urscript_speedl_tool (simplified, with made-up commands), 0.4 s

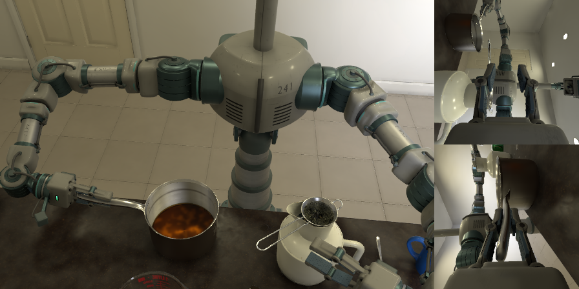R -274 791 605, 98 18 -12, -19 98 -7, 13. L 180 652 374, -80 -1 60, 0 -100 0, 40. Base. Camera 905, 0 71 71, 100 0 0

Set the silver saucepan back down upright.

right: speedl(in_tool([-0.002, 0.006, 0.001, -0.09, -0.01, 0.02]), a=5)
right: rq_move(116)
left: speedl(in_tool([0.000, 0.000, 0.000, 0.00, 0.00, 0.00]), a=5)
left: rq_move(149)
set_base([0.000, 0.000, 0.000])
